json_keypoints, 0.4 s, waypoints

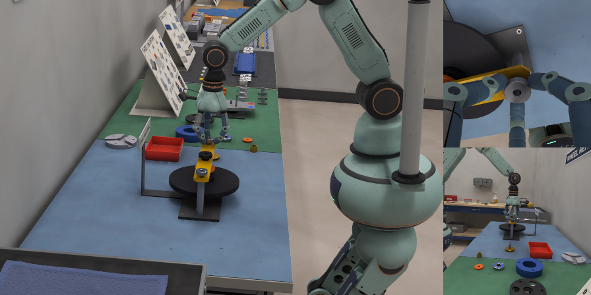R 475 70 1000, 1 0 -100, -70 -71 -1, 27, tips 0 -21 147, 20 11 147, -18 11 147. Base. Camera 353 1841 1648, 4 -93 -36, -100 -7 6
{"arm": {"points": [473.8, 69.7, 1119.5, 491.3, 87.0, 999.7, 458.1, 53.1, 999.3], "thumb": [0.0, -21.3, 147.0], "index": [19.5, 11.2, 147.0], "middle": [-18.4, 11.0, 147.2]}, "base": [0.0, 0.0, 0.000]}

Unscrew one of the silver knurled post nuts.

{"arm": {"points": [473.6, 70.3, 1120.1, 487.8, 77.0, 1000.2, 461.5, 63.6, 1000.0], "thumb": [0.0, -10.4, 141.9], "index": [6.7, 4.1, 140.6], "middle": [-5.7, 2.8, 139.8]}}
